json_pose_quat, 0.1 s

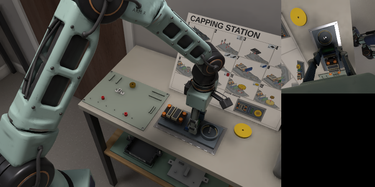R 305 -425 47, 1 0 -100, -82 57 -1, 51. Base. Camera -205 -255 775, 67 1 -74, -5 -100 -6
{"arm": {"position": [0.305, -0.425, 0.047], "rotation": [0.002, -0.464, 0.886, -0.003], "gripper": 0.051}, "base": [0.000, 0.000, 0.000]}

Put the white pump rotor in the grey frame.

{"arm": {"position": [0.305, -0.425, 0.055], "rotation": [0.001, -0.464, 0.886, -0.002]}}
